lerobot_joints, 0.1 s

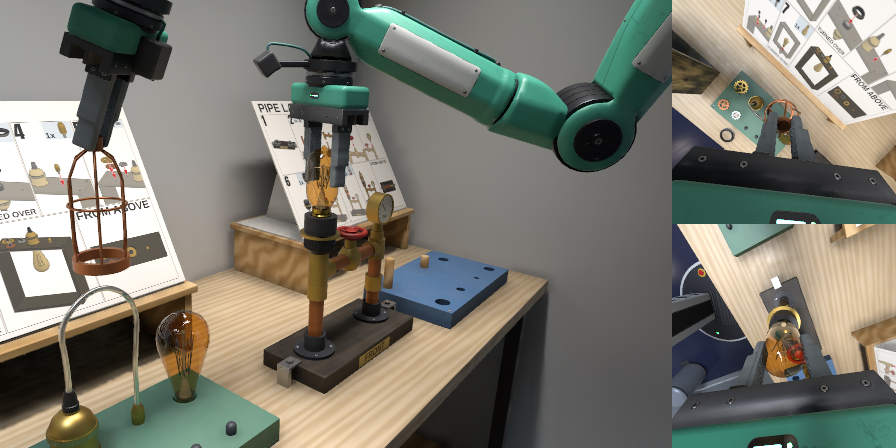R joints 24 -7 -54 93 17 -112 140, 430 114 298, 0 0 -100, 99 15 0, 44. L joints 62 77 -95 131 44 -80 -62, 406 407 359, 20 28 -94, 82 -58 0, 17. Torso joints 939. Base. Camera -175 481 427, 81 -52 -27, -53 -85 5
{"right_j1.pos": 24.1, "right_j2.pos": -7.0, "right_j3.pos": -53.7, "right_j4.pos": 93.4, "right_j5.pos": 16.5, "right_j6.pos": -112.4, "right_j7.pos": 140.1, "right_grip.pos": 40, "left_j1.pos": 62.1, "left_j2.pos": 76.7, "left_j3.pos": -94.6, "left_j4.pos": 130.9, "left_j5.pos": 44.4, "left_j6.pos": -80.0, "left_j7.pos": -61.5, "left_grip.pos": 15, "t1.pos": 938.5, "forward.pos": 0.0, "left.pos": 0.0, "turn_left.pos": 0.0}

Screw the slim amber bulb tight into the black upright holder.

{"right_j1.pos": 21.6, "right_j2.pos": -8.6, "right_j3.pos": -51.1, "right_j4.pos": 93.6, "right_j5.pos": 12.7, "right_j6.pos": -112.7, "right_j7.pos": 153.9, "right_grip.pos": 37, "left_j1.pos": 62.1, "left_j2.pos": 76.6, "left_j3.pos": -94.6, "left_j4.pos": 130.9, "left_j5.pos": 44.4, "left_j6.pos": -80.0, "left_j7.pos": -61.5, "left_grip.pos": 0, "t1.pos": 939.0, "forward.pos": 0.0, "left.pos": 0.0, "turn_left.pos": 0.0}
